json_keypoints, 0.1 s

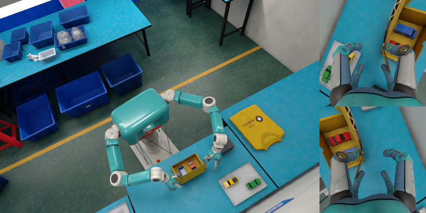R 600 -79 179, 41 41 -82, 32 -90 -29, 66, tips 0 -40 123, 39 0 123, 0 39 123, -39 0 123. L 637 176 178, 28 -50 -82, -56 -78 29, 67, tips 0 40 123, 39 0 123, 0 -40 123, -40 0 123. Base. Camera 819 -186 1522, -49 22 -84, 57 81 -12
{"right": {"points": [551.6, -127.5, 277.4, 586.4, -39.7, 191.7, 614.3, -117.5, 166.8], "thumb": [0.0, -40.4, 123.0], "index": [39.3, 0.0, 123.3], "middle": [0.0, 39.3, 123.3], "ring": [-39.5, 0.0, 123.3]}, "left": {"points": [603.8, 236.7, 276.4, 612.9, 142.5, 190.8, 661.4, 209.8, 165.7], "thumb": [0.0, 40.1, 122.7], "index": [39.5, 0.0, 123.1], "middle": [0.0, -40.0, 123.1], "ring": [-39.7, 0.0, 123.2]}, "base": [0.0, 0.0, 0.000]}

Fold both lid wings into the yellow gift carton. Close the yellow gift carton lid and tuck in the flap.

{"right": {"points": [542.8, -127.7, 273.1, 588.1, -38.9, 193.9, 599.3, -115.9, 159.6], "thumb": [0.0, -38.6, 124.0], "index": [40.1, 0.0, 123.2], "middle": [0.0, 40.1, 123.2], "ring": [-40.1, 0.0, 123.2]}, "left": {"points": [596.4, 238.9, 271.8, 614.4, 140.7, 192.8, 646.8, 211.5, 158.1], "thumb": [0.0, 39.4, 123.4], "index": [39.2, 0.0, 123.0], "middle": [0.0, -40.0, 123.0], "ring": [-39.3, 0.0, 123.3]}, "base": [0.1, 0.0, -0.001]}
